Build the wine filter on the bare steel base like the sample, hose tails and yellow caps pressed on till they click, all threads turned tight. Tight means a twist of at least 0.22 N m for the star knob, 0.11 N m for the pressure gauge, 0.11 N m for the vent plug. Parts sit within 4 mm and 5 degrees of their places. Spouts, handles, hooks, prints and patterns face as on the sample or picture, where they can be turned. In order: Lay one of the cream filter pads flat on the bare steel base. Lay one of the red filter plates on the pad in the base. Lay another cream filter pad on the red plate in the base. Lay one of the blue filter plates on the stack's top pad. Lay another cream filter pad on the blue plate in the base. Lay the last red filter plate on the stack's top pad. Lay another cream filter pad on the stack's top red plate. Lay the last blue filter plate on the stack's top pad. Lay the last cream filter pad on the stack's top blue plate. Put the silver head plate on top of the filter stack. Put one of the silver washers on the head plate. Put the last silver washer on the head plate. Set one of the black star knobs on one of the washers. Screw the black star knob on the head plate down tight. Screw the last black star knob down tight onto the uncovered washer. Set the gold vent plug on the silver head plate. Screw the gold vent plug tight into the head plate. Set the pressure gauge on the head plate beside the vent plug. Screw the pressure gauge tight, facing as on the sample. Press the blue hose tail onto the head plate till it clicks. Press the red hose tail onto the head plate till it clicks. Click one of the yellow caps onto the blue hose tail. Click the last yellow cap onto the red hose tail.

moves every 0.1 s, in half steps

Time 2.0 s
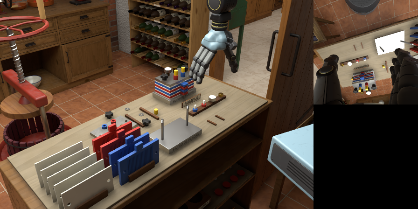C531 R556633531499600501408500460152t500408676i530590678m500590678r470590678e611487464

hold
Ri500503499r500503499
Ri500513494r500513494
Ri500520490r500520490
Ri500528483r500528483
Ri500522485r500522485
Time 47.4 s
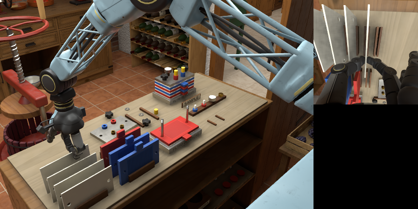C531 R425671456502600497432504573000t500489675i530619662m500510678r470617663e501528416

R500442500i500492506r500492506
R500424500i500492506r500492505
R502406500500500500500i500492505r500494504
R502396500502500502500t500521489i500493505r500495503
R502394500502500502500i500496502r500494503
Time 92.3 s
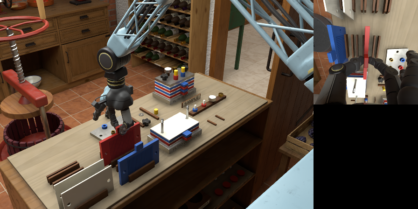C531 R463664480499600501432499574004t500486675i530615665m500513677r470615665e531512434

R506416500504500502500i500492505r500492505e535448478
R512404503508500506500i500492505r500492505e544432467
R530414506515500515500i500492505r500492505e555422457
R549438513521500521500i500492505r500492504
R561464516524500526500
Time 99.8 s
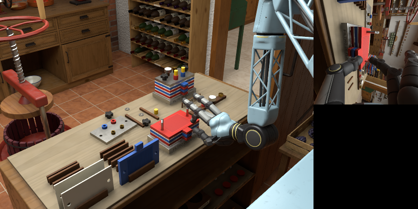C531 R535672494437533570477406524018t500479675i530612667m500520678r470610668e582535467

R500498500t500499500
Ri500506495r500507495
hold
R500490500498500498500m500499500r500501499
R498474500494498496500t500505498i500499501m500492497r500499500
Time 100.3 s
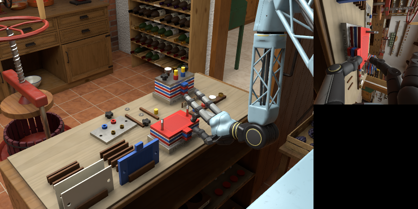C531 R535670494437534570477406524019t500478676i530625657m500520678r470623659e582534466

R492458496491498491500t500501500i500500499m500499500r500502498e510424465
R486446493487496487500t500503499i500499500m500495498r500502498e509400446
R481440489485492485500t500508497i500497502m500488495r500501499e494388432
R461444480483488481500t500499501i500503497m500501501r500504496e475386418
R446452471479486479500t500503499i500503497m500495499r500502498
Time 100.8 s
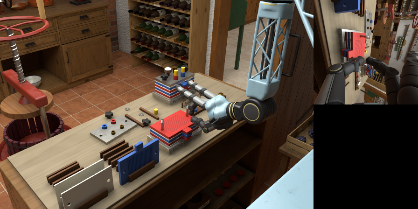C531 R530657491438549561464413534003t500484674i530618663m500510674r470619662e581508451

R430464462479484477500t500496502i500503497m500508503r500505496
R421476455481482477500i500503497m500506502
R413488450481482477500i500504497
R411496450481484477500r500504496
R409498448484488475500
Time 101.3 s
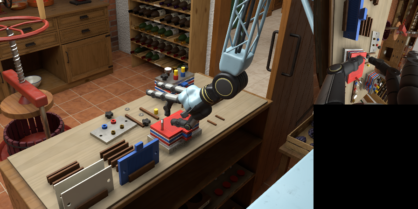C531 R508652479443571541442430541014t500480675i530618663m500518678r470622659e568491432

R407498448484492475500i500505496r500503497
R407498446483496477500i500505496r500504496
R409498448485498477500r500503497
R417500453487502479500r500505496
R423500455487506481500i500502498
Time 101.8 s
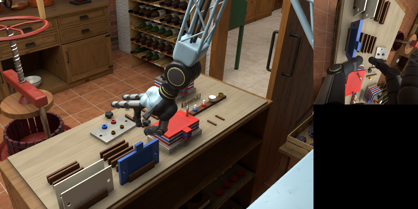C531 R484652465458587528428450548015t500480675i530623659m500518678r470622660e549487418

R429498457487508481500r500504497
R430498460489508481500r500501499
R426500459489510481500i500503497
R421502455487514481500e433518458
R415502451483516479500e434526468
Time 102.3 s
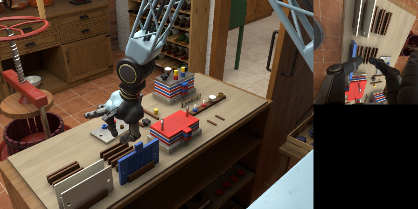C531 R463653452476595519426470560015t500480675i530623659m500518678r470623658e530489405

R413508452481516479500e431538478
R413516452481516479500e430550492
R424528459481512479500
R442538468481508481500
R463542480483506485500
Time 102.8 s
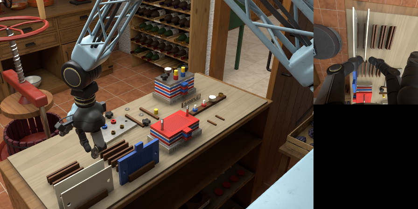C531 R443658441497600503431496572015t500480675i530622659m500518678r470623659e512503404

R481538491489504489500
R494524498494502496500
R500510500
hold
hold
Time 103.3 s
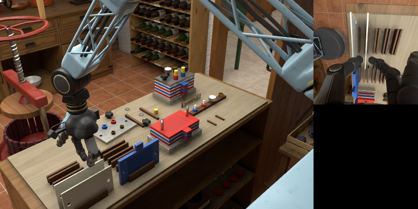C531 R440664439502600497432504574015t500480675i530622659m500518678r470623659e508510407

hold
R502514502
R502530502498498500500
R500538502
R500536500500500500500
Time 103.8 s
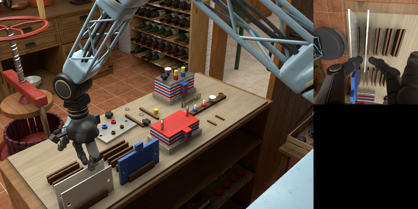C531 R440669440503600496432505573015t500480675i530622659m500518678r470623659e507514409

R502528500
R500520500
R500510500
hold
hold
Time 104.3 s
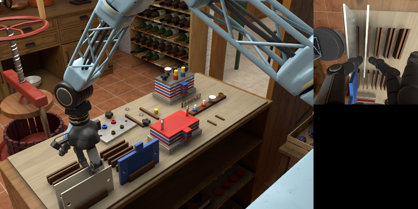C531 R440674439503600496432504573015t500480675i530622659m500518678r470623659e505517410

hold
Rt500501500i500502498m500499500
Rt500504500m500495500
R500500500500502500500
Rt500504500i500503497m500495500
Rt500504500m500495500
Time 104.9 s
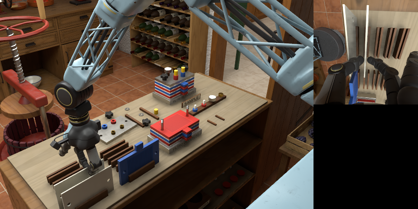C531 R440674439503600496433504574007t500483675i530621660m500514678r470623659e505517410

Rt500504500m500495500
R500498500500502500500t500504500m500495500
R500496500t500499500m500499499
R500484500500498500500t500507497i500502498m500487494r500499500
R500468500t500516492i500498501m500474486r500496503
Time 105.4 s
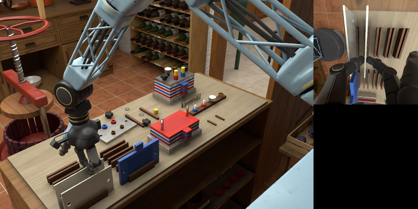C531 R440673439503600496433504574001t500486676i530621661m500510678r470622659e505516409

R502452500500498500500t500522488i500495504m500467480r500493506
R506444502502498500500i500493505m500468481r500494505
R519434515508500506500t500522489i500495504r500495504
R538428528515500515500t500521490i500497502r500495503
R561438544519500519500i500499500r500496503
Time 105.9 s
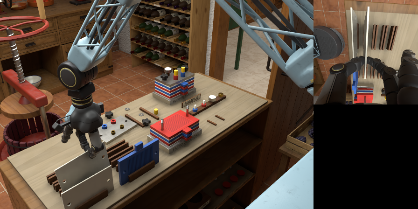C531 R444657443497600503432496573000t500488674i530609670m500508677r470611668e514502404

R577454557521500519500r500497502
R580466563523500519500i500501499r500495503
R580468561523500521500r500498501
R584468563521500521500r500498501
R584468565521500519500r500497502
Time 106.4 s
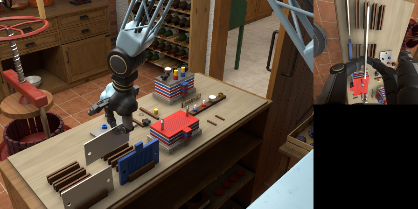C531 R466646459477595523436468569000t500488674i530603673m500508677r470606671e532486402

R584470565523500519500
R582470563523500519500
R584470563521502519500
R582470565521502519500r500501499
R582470563523500521500
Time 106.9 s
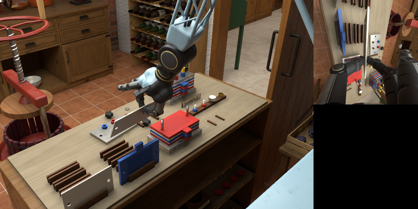C531 R488638477461582542444443560000t500488674i530603673m500508677r470603673e548480405

R582470563523500521500
R582470565521500519500r500498501
R582472565521500519500e546504535
R582472563523500521500r500496502e542510539
R580474563523500521500
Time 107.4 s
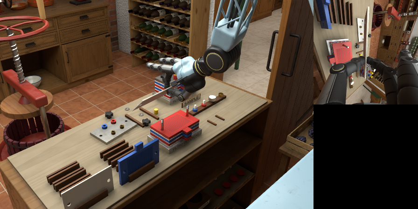C531 R511629495447563557457422546000t500488674i530603673m500508677r470602674e562479414

R580482565523500523500
R576496561525500524500r500497501
R559520548525500524500e538562597
R542540535523500521500e539580609
R529556524521500519500r500497501e527592608
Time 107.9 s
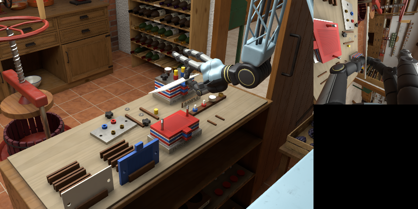C531 R528630509437537568474407527000t500488674i530603674m500508677r470598675e573492435

R515566511517500517500
R504572502515500515500
R500572502515500515500
R502572502515502515500
R502574498515500515500
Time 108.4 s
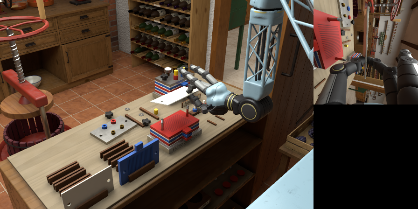C531 R531646511434520572486402514000t500488674i530603674m500508677r470595676e575520458

R500568496513500513500
R500554500509500511500
R498536500508500506500
R498516498
hold
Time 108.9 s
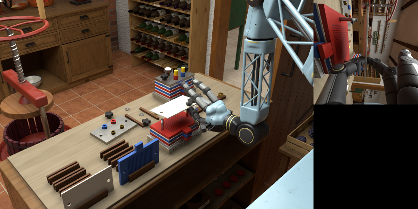C531 R531660511432506573495400504000t500488674i530603674m500508677r470595676e576541468

hold
hold
hold
R502510502498496502500
R504520502496492502500
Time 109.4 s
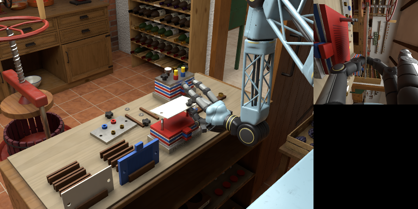C531 R531661511431507572495400505000t500488674i530603674m500508677r470595676e576541469

R502524502498490500500
R500522500498492500500
R500520500
R500516500
R500514500
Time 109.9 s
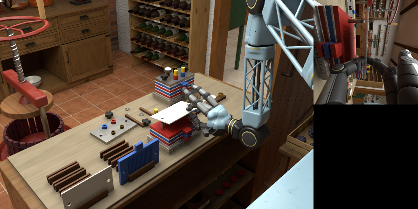C531 R531666511428508569495400506000t500488674i530603674m500508677r470595676e577546470

R500512500
hold
R500502500
hold
hold
hold
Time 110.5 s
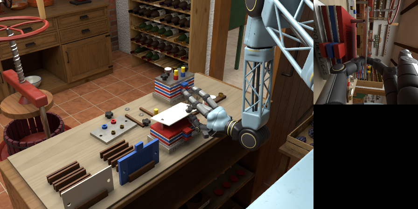C531 R531668511428508569495400506000t500488674i530603674m500508677r470595676e577548471

R500508500498500498500
R500518500494500496500
R498520500491500491500
R498516500487500489500
R498510502489500489500
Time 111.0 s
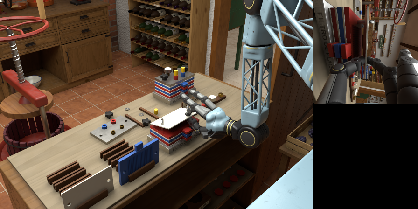C531 R531672511429517568489402514000t500488674i530603674m500508677r470595676e575546470

R500508502493500492500
hold
R498500500498500498500
hold
R500500500
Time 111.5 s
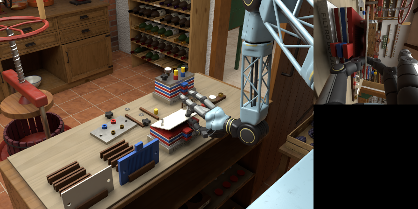C531 R531673511429521567486402516000t500488674i530603674m500508677r470595676e574543469

R498500500t500516493i500504497m500475487
R498498500500502498500t500505498i500502499m500491497
R498496498500504498500t500499500i500501500m500500501
R498496498498506496500m500501500
R498496498496508494500t500500499
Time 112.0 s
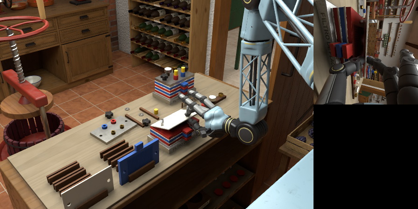C531 R531672511432524569484403518001t500486675i530603674m500510678r470595676e573542468

R502496494493506490500t500500499i500499500m500501499
R506496492489504485500t500497500i500504498m500504499r500505497
R511500491487502485500t500496500i500503498m500505499
R511504491489502489500t500496500i500501500r500505498
R511506491493500492500t500498500i500501500m500502500
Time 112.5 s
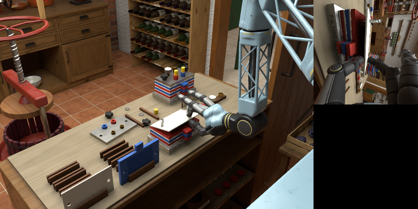C531 R533673509437537569475407527010t500482675i530605672m500515677r470601673e570533464

R511504489494500494500i500502499
R513496485494500496500
R517484483
R515472485496500496500i500509494m500501501r500510494
R511468489496500496500t500500501i500507495r500516490
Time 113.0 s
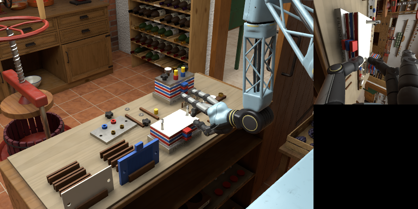C531 R536669505439542567471409531011t500482675i530609669m500516678r470605671e570527461

R504478494i500513490r500516489
Rr500514490
Rt500499500i500508494r500509493
Ri500505496r500506495
Ri500505496
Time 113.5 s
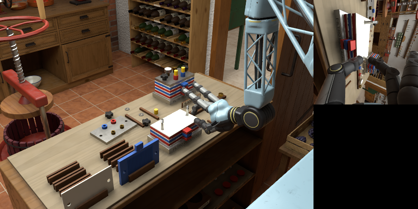C531 R537668505439543567470410531012t500481676i530620662m500517678r470622659e571523459

Ri500505495r500502498
R494498496498500498500t500497500i500505496m500503500r500504496
R483494487494500494500r500504496
R467490476489498489500i500505496m500503500
R454486465481498483500r500504496
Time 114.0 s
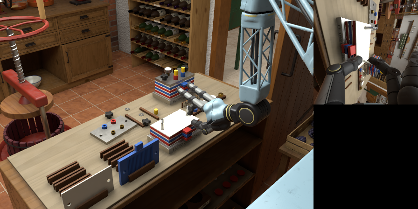C531 R533667502441548564467412535018t500478676i530623659m500519678r470622660e567518456

R445482456477496479500i500502498r500503497
R439480452476494474500
R437480452476492474500
R435480452476492474500
R435480452476494472500r500503497
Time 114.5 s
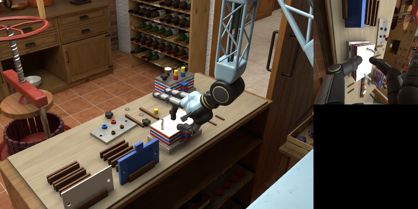C531 R515662488452575546446434551019t500478676i530625657m500520678r470621660e556499437

R435480452476496472500
R433480452476498474500
R435480452476500474500r500503497
R435482452476502472500
R433482452476506472500r500503497
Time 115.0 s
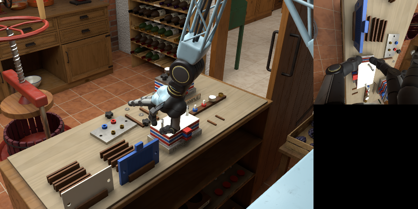C531 R497658474472592526433462564019t500478676i530625657m500520678r470619662e549489421

R435484452476508474500r500503497
R439488454476508474500r500503497
R446496461475506476500r500503497
R452504467477504479500
R465512476481504481500
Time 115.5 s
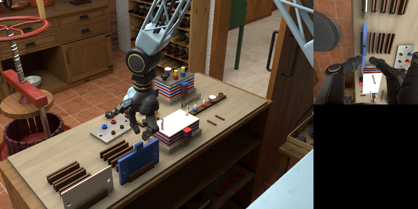C531 R482656463494600506432492573019t500478676i530625657m500520678r470616664e542492420

R479514487485502487500
R492512494490500493500
R500506500
hold
R500500500
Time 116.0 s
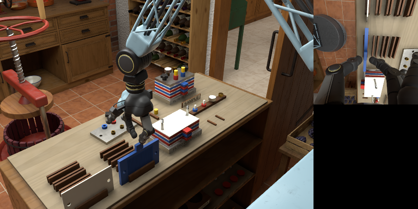C531 R480658461499600500432499574019t500478676i530625657m500520678r470616665e539497424

hold
R502500502
hold
hold
R500514500
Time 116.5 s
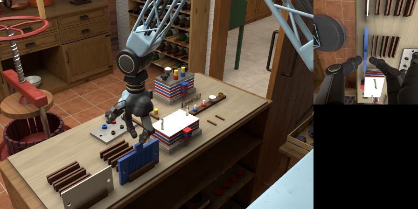C531 R480658461499600500432499574019t500478676i530625657m500520678r470616665e539497424

R502530500
R502538500
R500538500
R500530500
R500520500
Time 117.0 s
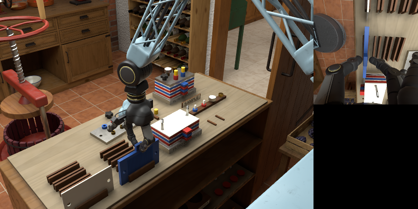C531 R481668461499600500432499574019t500478676i530625657m500520678r470616665e535502427

R500510500
hold
hold
Rt500501500m500498500r500509492
Rt500504500m500495500
R500500500500502500500
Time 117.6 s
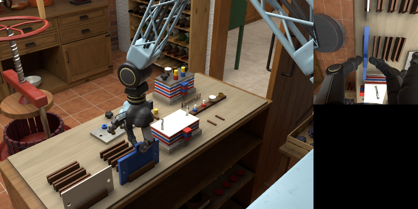C531 R481669461499600500432499574018t500478676i530625657m500519678r470617663e534503427

Rt500504500m500495500
Rt500504500m500495500
Rt500504500m500495500
R500500500500502500500t500506497i500499501m500489495r500504497
R500496500t500521490i500494505m500467482r500501499
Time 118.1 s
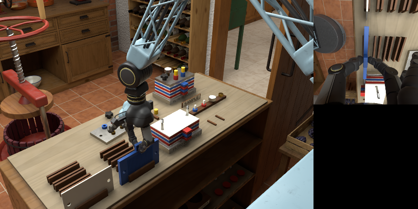C531 R481669461499600500434499575007t500483676i530624657m500513678r470622660e534503427

R500484500500498500500t500533480i500493506m500451464r500497503
R500468500t500536478i500493506m500448460r500492506
R502452500500498500500t500537478i500492506m500448460r500492506
R502438498i500492506r500492506
R500418500500500500500t500536479i500492506r500492505e540454474
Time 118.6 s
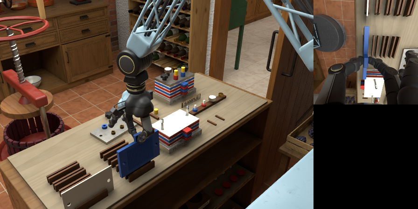C531 R480657461499600501432499574004t500485674i530613667m500512677r470612667e538497424

R502402500502500502500t500535479i500492505r500492505e548446465
R508396504506500504500i500492505r500492505e555440455
R517396511509500509500r500492505
R532410526515502515500i500494503r500492504
R550430537521506519500
